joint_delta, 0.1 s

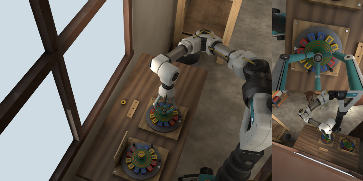R joints 66 55 -65 118 -102 100 -89, 413 -189 89, 0 0 -100, 85 -53 0, 25, tips 0 -18 199, 16 11 199, -17 10 199. Torso joints 357. Base. Camera 386 757 1386, 12 -63 -77, -98 -18 0

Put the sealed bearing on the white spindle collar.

R495499497498494494499485t500509497i488494496m513492496
